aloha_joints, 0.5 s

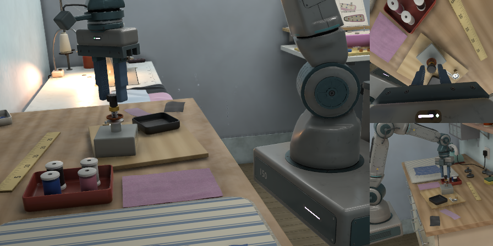R joints 25 12 24 104 -6 66 142, 499 -33 121, -1 0 -100, 63 -78 0, 33. Torso joints 442. Camera 609 788 310, -28 -91 -30, -95 30 -5
[0.444, 0.206, 0.427, 1.818, -0.098, 1.145, 2.477, 0.30, 0.442]

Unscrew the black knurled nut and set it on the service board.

[0.477, 0.209, 0.467, 1.818, -0.111, 1.145, 2.477, 0.14, 0.442]
